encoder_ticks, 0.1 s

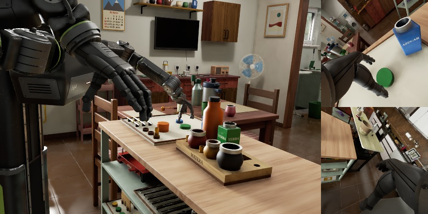R joints 71 115 -57 133 86 -64 36, 355 -423 313, 2 1 -100, 98 -18 1, 81, tips 13 -17 100, 18 95 101, 3 95 102, -10 96 99, -24 93 82. L joints 93 84 -122 98 43 -50 88, 457 538 64, 0 -1 -100, -68 -74 0, 81, tips 12 8 104, 20 -87 105, 6 -87 106, -8 -34 55, -18 -33 50. Torso joints 798. Base. Camera 479 -873 426, -11 97 -21, 99 12 4
2860,3354,1405,3561,3031,1317,2454,81,13,-17,100,18,95,101,3,95,102,-10,96,99,-24,93,82,3107,3002,655,3159,2535,1477,3045,81,12,8,104,20,-87,105,6,-87,106,-8,-34,55,-18,-33,50,798,0,0,2048

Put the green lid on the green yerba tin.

2859,3354,1405,3561,3031,1318,2454,81,13,-17,99,18,95,100,3,96,102,-10,95,99,-24,93,82,3077,2976,643,3138,2508,1499,3089,72,12,1,105,20,-82,106,6,-83,106,-8,-34,55,-18,-33,50,798,0,0,2048
